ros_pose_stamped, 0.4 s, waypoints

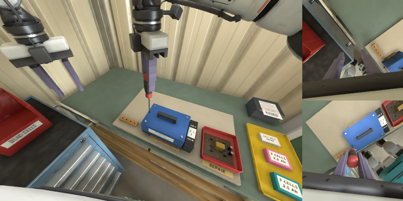R 442 59 281, 0 0 -100, -85 -52 0, 29. L 400 350 256, 0 0 -100, 68 -74 0, 53. Base. Head 8 45. Camera 150 11 497, 70 10 -71, 14 -99 0
right_pose: {position: {x: 0.4415, y: 0.0593, z: 0.2809}, orientation: {x: 0.872, y: -0.489, z: 0.000, w: 0.001}}
right_gripper: {position: 0.0286}
left_pose: {position: {x: 0.4000, y: 0.3496, z: 0.2562}, orientation: {x: 0.932, y: 0.362, z: 0.001, w: 0.001}}
left_gripper: {position: 0.0535}
base: {forward: 0.0000, left: 0.0000, turn_left: 0.000}
head: {pan: 0.138, tilt: 0.787}

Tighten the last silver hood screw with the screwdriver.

right_pose: {position: {x: 0.4306, y: 0.0635, z: 0.2828}, orientation: {x: 0.972, y: -0.234, z: 0.001, w: 0.000}}
right_gripper: {position: 0.0000}
left_pose: {position: {x: 0.3998, y: 0.3493, z: 0.2562}, orientation: {x: 0.933, y: 0.361, z: 0.000, w: 0.000}}
left_gripper: {position: 0.0527}
